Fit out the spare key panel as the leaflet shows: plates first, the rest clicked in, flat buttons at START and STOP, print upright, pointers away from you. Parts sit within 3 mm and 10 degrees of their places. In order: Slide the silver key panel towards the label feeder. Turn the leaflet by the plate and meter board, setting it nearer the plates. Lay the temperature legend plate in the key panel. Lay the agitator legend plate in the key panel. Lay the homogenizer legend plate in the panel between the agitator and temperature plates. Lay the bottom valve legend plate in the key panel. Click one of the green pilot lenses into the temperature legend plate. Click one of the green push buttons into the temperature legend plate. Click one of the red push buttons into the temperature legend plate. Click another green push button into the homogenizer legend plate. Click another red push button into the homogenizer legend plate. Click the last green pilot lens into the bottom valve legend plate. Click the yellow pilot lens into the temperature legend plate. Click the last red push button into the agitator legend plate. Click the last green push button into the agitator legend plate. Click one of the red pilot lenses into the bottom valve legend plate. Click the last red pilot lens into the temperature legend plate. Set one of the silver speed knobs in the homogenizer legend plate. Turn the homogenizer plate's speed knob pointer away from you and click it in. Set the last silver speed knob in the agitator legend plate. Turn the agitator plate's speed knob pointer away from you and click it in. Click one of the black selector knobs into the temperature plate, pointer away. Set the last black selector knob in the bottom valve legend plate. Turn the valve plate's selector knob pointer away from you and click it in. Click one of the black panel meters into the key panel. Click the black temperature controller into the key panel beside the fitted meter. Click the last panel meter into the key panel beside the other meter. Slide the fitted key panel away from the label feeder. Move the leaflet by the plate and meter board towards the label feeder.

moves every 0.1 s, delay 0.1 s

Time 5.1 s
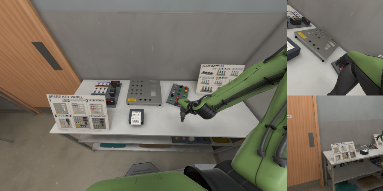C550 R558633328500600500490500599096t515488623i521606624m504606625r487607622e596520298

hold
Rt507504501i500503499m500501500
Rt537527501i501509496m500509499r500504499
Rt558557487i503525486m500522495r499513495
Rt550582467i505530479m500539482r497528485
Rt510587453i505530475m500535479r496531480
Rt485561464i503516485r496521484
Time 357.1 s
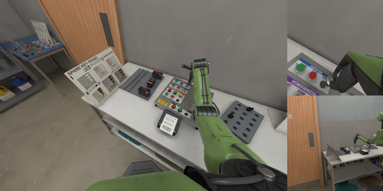C550 R591625392500600500559500581007t515532624i515564625m507544563r490543556e572600303

hold
hold
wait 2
R500500500
R500502500
R500503501
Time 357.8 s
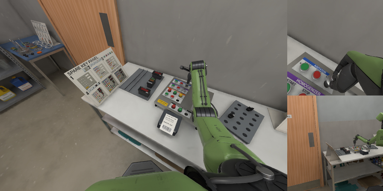C550 R590626393500600500558500581007t515532624i515564625m507544563r490543556e571601302

R499504500
R499505500
R500506500
R500506500
R500506500500499500500
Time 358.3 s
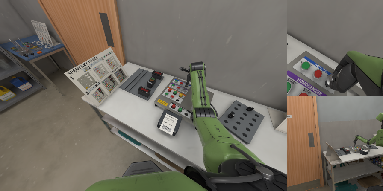C550 R590629393500600500558500581007t515532624i515564625m507544563r490543556e571602302

R500506499
R500505499
R500505500
R500506500
R500506500
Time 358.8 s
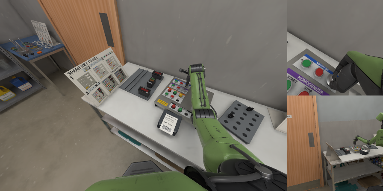C550 R590632393500600500558500582007t515532624i515564625m507544563r490543556e571603301

R500505499
R500503499
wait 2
Rt501505499i501495499m500500501r500500501
Rt500497500i500503500m500500502r500499502
Rt500495500i500505500m500500503
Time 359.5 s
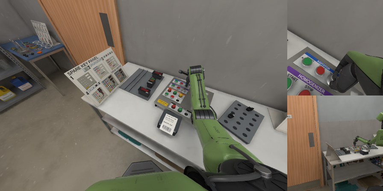C550 R590634392500600500558500582007t515532624i515564625m507544563r490543556e571603301

Rm500500503r500499502
Rt501498500i499502500r500500502
Rm500500502r500500502
Rt502501500i500499500r500500502
Rt501504500i500496500m500500502
Rt500508499i501491499
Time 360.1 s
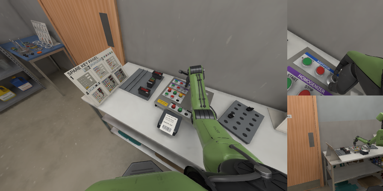C550 R590634393500600500558500582014t516528624i515569625m507544568r490542560e571603301

Rt500511498i501488498r500500501
Rt498510498i502490498
Rt498509498m500500501
Rt497509498i503491498
Rt496510498i503490498
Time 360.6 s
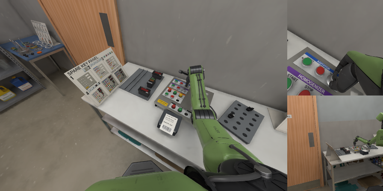C550 R590634393500600500558500582007t515532624i516564625m507544569r490542561e571603301

R500501500i504490497
Rt496512498i504489497
Rt497513498i504489497r500500501
Rt499513498i503489497
Rt501513498i501489497
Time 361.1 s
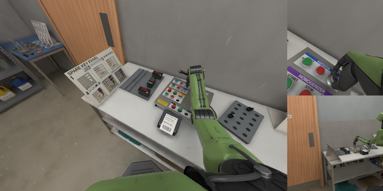C550 R590634393500600500558500582004t506534625i523561625m507544570r490542561e571603301

Rt498503500i503498500
Rt497500500i504502500
Rt496498500i504503500
Rt500496500i501505500
Rt506493500i494507500m500500501
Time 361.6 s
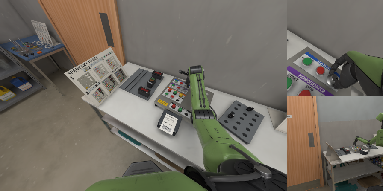C550 R590634393500600500558500582001t500536625i529560625m507544570r490542562e571603301

Rt513493500i488507500
Rt515494499i487505500
Rt510499499i491500500
Rt505505499i497494500
Rt501510499i500489499
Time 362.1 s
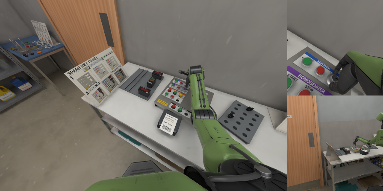C550 R590634393500600500558500582013t515528624i516568625m507544570r490542562e571603301

Rt500511498i501489498
Rt498509498
Rt497509498i502491497
Rt497509498i503490497
Rt497510498i505490497
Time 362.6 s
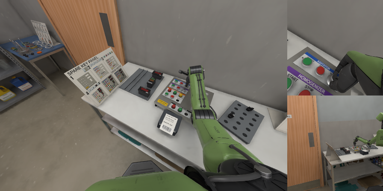C550 R590634393500600500558500582007t514532624i515564625m507544570r490542562e571603301

Rt497511498i505490498
R500500500t497512498i504490498
Rt499512498i503489497
Rt500512498i502489497
Rt502512498
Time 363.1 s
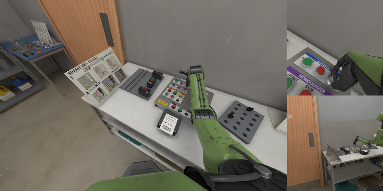C550 R590634393500600500558500582002t505535624i524560625m507544571r490542562e571603301

Rt497501500i503501500
Rt496498500i504504500
Rt498497500i502505500
Rt503495500i497506500
Rt510493500i490506500
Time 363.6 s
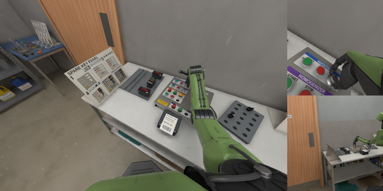C550 R590634393500600500558500582004t500534624i529563625m507544571r490542562e571603301

Rt514494500i487505500
Rt512497500i490502500
Rt507503499i496497499
Rt503509499i500491499
Rt501511498i501488498
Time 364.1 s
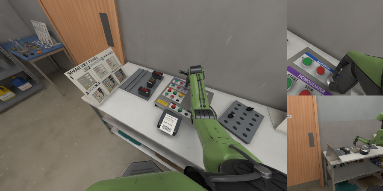C550 R590634393500600500558500582012t516529624i515567625m507544570r490542562e571603301

Rt498509498
hold
hold
Rt499509498i502491498
hold
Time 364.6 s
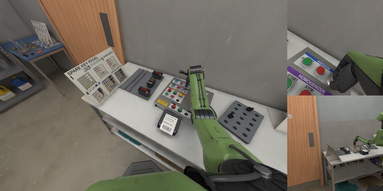C550 R590634393500600500558500582007t514532624i515564625m507544570r490542562e571603301

Rt499509498i503491498
Rt499509498
R500500500
Rt499510497
Rt499500500i501501500
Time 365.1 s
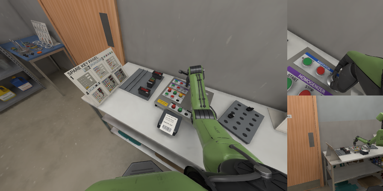C550 R590634393500600500558500582007t512532625i518563625m507544571r490542562e571603301

Rt499497500i501504500
Rt500496500i501504500
Rt501497500i499503500
Rt503498500i497502500
Rt505499500i496501500
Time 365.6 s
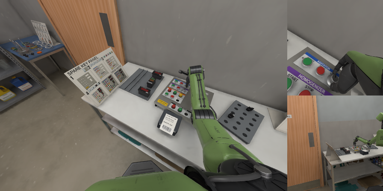C550 R590634393500600500558500582012t511529624i519567626m507544571r490542562e571603301

hold
Rt503503499i499497499
Rt501507499i500493499
Rt501511498i502489498
Rt498510498i501490498
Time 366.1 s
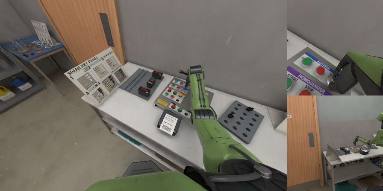C550 R590634393500600500558500582010t516530624i515566625m507544570r490542562e571603301

hold
Ri501491498
hold
hold
hold
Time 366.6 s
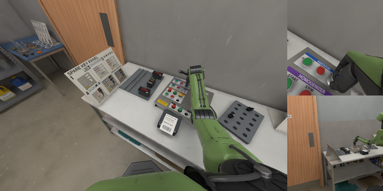C550 R590634393500600500558500582007t514532624i515564625m507544570r490542562e571603301

hold
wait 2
Rt501509498
Rt501505499i500496499
Rt501498500i500502500
Rt500496500i500505500
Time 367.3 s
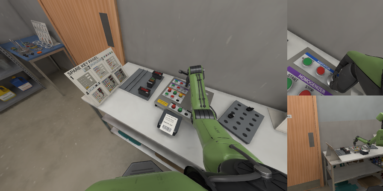C550 R590634393500600500558500582007t514532624i515564625m507544570r490542562e571603301

Rt500496500
hold
hold
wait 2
Rt500499500i500499500m500500502r500499503
Rm499499504r500499504
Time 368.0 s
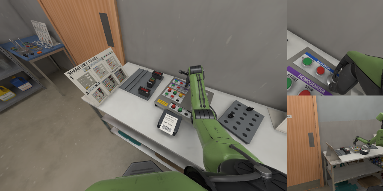C550 R590634393500600500558500582014t515527624i515569625m507544571r490542562e571603301

hold
R500500500500498499500i500499500
R499500500499494497500t501502500
R499500500499494497500t501505500i500496500
hold
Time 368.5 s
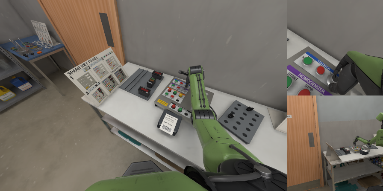C550 R590634393502600499555499584014t515527624i515568625m506543574r490541566e571603300

Rt500504500i500495500
R500500500500500500500t500504500i500495500
Rt500502499i500498499
Rt500506498i500494498m500500498r500500498
Rt501510497i501491497m500500497r500500497
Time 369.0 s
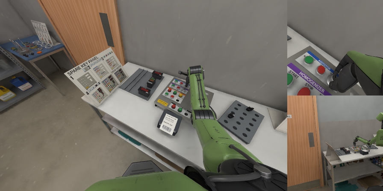C550 R590634393503600499553499585008t515531624i516565626m506543574r490541566e571604300

hold
R500499500501502501500i501490497m500500497r500500497
R500499500501506503500t500510497m500500497r500500497
R501500500501508505500m500500497
R501500500501508505500m500500497r500500497
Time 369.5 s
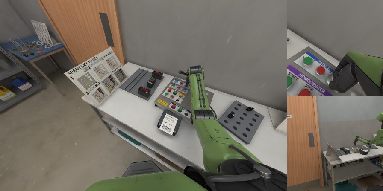C550 R590634393499600500558500581007t515532624i515564625m506543569r490541561e571603301

R501500499501506503500t501510497i502490497m500500497
Rr500501498
Rt500504499i500496499m501500500r500501500
Rt500499500i499500500m500500502r500500502
Rt500498500i500502500r500499502
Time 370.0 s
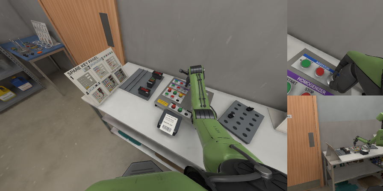C550 R590634393497600501562501578007t515532624i515564625m507543567r490542559e571603301

R500500500t500497500i500503500
Rt500497500i500503500
hold
Rt500497500m500500502r500500502
R499499500t500497500r500500504
Rm500500502r500500504
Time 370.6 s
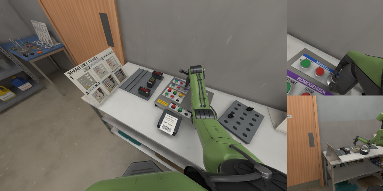C550 R590634393497600501562501578014t515527624i515568625m506543569r490541561e571603301

Rm500500502r500500503
R500499500m500500502r500500502
R500498500m500500502
R500494500m500500502
R500491500m500500502
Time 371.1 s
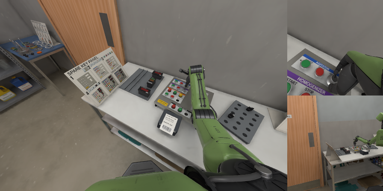C550 R590633393497600501562501578016t515525624i515569625m506543572r490540566e571603301

R500490500499498499500
R500492500499495497500
R501494500
R501497500500498498500
R500499500
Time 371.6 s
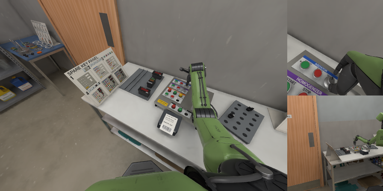C550 R591629393500600500559500581016t515525624i515569625m506543574r490540566e571602302

hold
Rt500501500i500499500
Rt500504500i500495500
R499501500
Rt500504500i500495500
Rt500503500i500495500
R500501499500500500500t500503500i500495500
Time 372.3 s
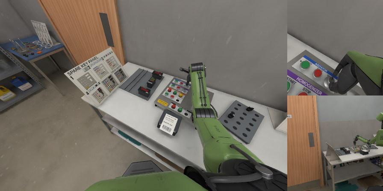C550 R590629393500600500558500581009t515530624i515563625m506543574r490540566e571602301

Rt500503500i501495500
R500501500t500503500i501495500
R500502500t500504500i501495500
R500505500t500504500i501495500
R500509500t500504500i501495500
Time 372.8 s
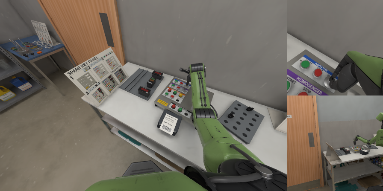C550 R591630392500600500558500581001t515534624i516556626m506543574r490540566e571602301

R500511499t500504500i500496499
R499515499t500504500i500497499
R499518499t500504500
R500520498t500501499
R500520498t500505498i501493498m500500499r500500499
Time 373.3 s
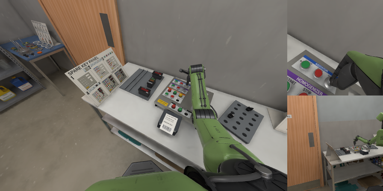C549 R591631394500600503558498581000t515538625i516553626m506543574r490540566e572603302

Rt501507497i502492497m500500497r500500497
hold
Rm500500497r500500497
Rm500500497r500500497
R499517498r500501498e498501497
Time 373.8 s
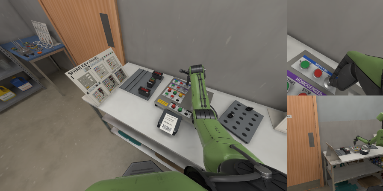C549 R591631394501600503558497581000t516537624i517553625m506543571r490541563e572603302

R499510498e498494497
R499500498t500507498m500501498r500501499e498486498
R499489498e499481499
R498477498t500504499i500492497r500500499e499478501
R499475499t500506498i500491497m500500499r500500498e500477501
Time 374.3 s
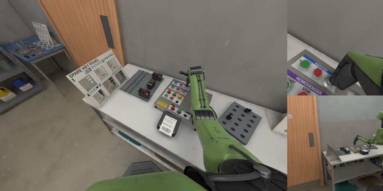C550 R591635392500600500558500581000t516540623i518551625m506544567r490542560e571603300

R499477500t501508498i501491497m500500498r500501498e500477501
R500479501t501509497i502490496m500500497r500501498e500478500
R500480501r500501498e500479500
R500486500i502490496m500501498e499481499
Rt500501499i500498499m500501498r500501498e499489499
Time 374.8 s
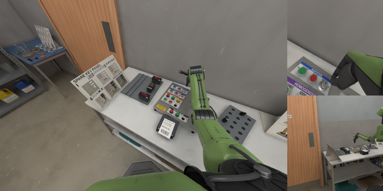C550 R591635392500600500558500581000t515540623i517550625m506544564r490543557e571603300

Rm500500501r500500501
Rt500501499m500499503r500499502
Rm500499504r500498503
Rr500499503
Rt500501500i500498500
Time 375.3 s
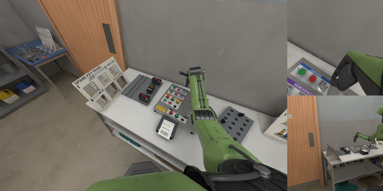C550 R591636392500600500558500581000t515539623i517551625m506544566r490542559e571604300

Rt500495502i500507502m500499506r500500501
Rt500481504i499524504m499503527r500499501
Rt500462502i504544501m498523548r500499503
Rt500457498i504546497m500557549r500499505
Rt500468496i506530496r500499505
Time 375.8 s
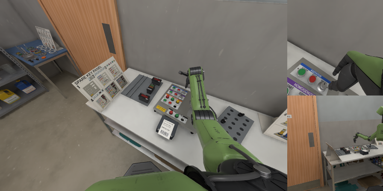C550 R591636392500600500558500581025t515521627i516575629m505546595r490541561e571604300

Ri505514497
Rt500493498m501515500
Rm500509500
hold
hold
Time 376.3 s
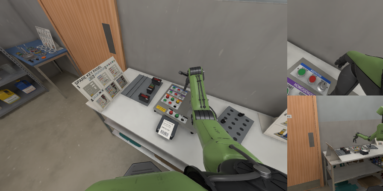C550 R591636392500600500558500581096t515488623i524604625m506604625r490540566e571604300

R506499495500504501500t500511502i500495501m500494500
R514499489499509502500t500518502i500488501m500488500
R521502483499513503500i500490500m500488500
R525505480499517503500t500511500m500488500
R527506478499519503500t500511500i500494499m500488500
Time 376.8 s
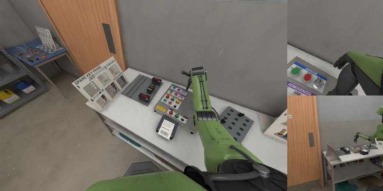C550 R596636388497600499567502574076t515503625i524592627m506595625r490540566e574604298

R527506478498519503500t500513500i500490500m500488500
R526507478498519503500t500512500i500489500m500488500
R525506478498519503500t500503500i500489500m500489500
R524506477498520502500t500502500i500491500m500495500
R523505477498520502500t500502500i500495500m500496500
